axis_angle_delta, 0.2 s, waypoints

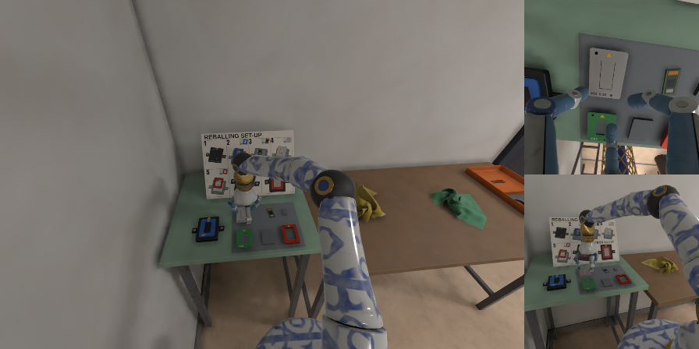R 597 180 52, 1 0 -100, -34 -94 -1, 58, tips 0 -46 146, 28 16 134, -29 17 135. Base. Camera 26 147 708, 78 -4 -62, -5 -100 0

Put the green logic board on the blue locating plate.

position: 0.8 -3.0 0.0; rotation: 0.11 0.12 -0.99 1.3; gripper: 4.8; thumb: 0.0 1.2 -1.2; index: -0.2 -0.1 -0.1; middle: 0.4 -0.1 -0.2
base: 0.0 0.0 0.0
